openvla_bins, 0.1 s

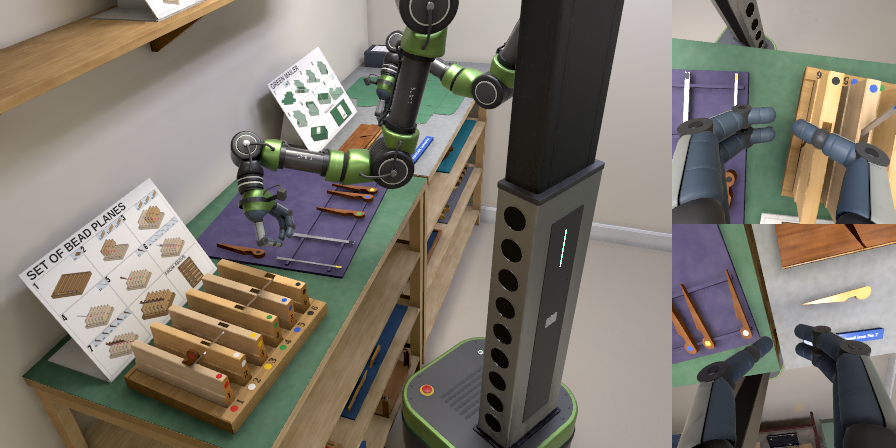R 158 -343 1931, -3 80 60, 49 -52 71, 24, tips 0 -21 145, 12 20 146, -12 20 146. L -124 44 1410, 51 79 35, -37 56 -74, 15, tips 0 17 129, 12 -16 130, -12 -16 131. Base. Camera 972, -8 -83 -55

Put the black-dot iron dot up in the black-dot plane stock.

128 128 128 128 128 128 49 128 128 128 128 128 128 128 128 128 138 124 145 129 121 135 31 128 128 128 128 128 128 128 128 128 128 128 128
